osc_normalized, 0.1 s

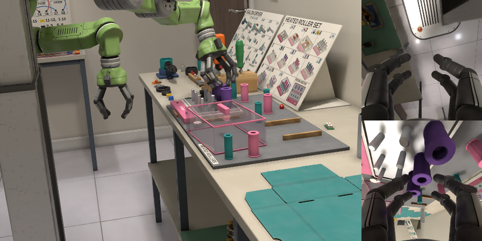R 495 171 884, 18 -44 -88, 92 38 0, 41, tips 19 -28 147, 18 29 147, -18 26 146, -18 -27 146. L 140 183 821, 0 0 -100, -96 26 0, 40, tips 18 28 147, 18 -28 147, -18 -28 147, -18 28 147. Base. Camera 51 -1343 1245, 18 94 -29, 98 -21 -6

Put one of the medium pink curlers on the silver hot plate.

[0.008, 0.000, 0.044, 0.000, 0.000, 0.000, 0.36, 0.000, 0.000, 0.000, 0.000, 0.000, 0.000, 0.000, 0.000, 0.000, 0.000, 0.000, 0.000, 0.000, 0.000, 0.000, 0.000, 0.000, 0.000, 0.36, 0.000, 0.000, 0.000, 0.000, 0.000, 0.000, 0.000, 0.000, 0.000, 0.000, 0.000, 0.000, 0.000, 0.000, 0.000]
